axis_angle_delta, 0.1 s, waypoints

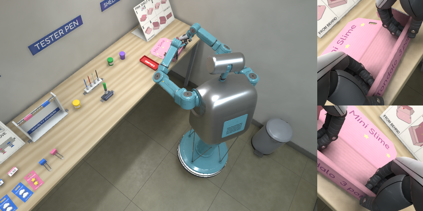R 730 -38 854, -16 -14 -98, 81 55 -21, 10, tips 16 42 123, 21 65 123, 3 68 124. L 649 75 846, -22 -26 -94, -95 -17 27, 15, tips 16 -31 124, 20 -64 124, 4 -57 122. Base. Camera -481 756 2143, 48 -24 -84, -37 -93 5

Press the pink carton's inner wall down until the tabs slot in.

right position: -0.1 -0.1 -0.4; rotation: 0.70 -0.21 -0.68 0.3; gripper: 0.1; thumb: 0.8 2.9 -1.6; index: -0.1 -1.1 -0.3; middle: 0.0 -0.4 0.0
left position: 0.0 0.1 -0.3; rotation: -0.17 0.93 -0.33 1.4; gripper: 0.0; thumb: -0.2 -2.8 -1.2; index: 0.0 1.2 -0.4; middle: 0.1 0.5 -0.1
base: 0.0 0.0 0.0
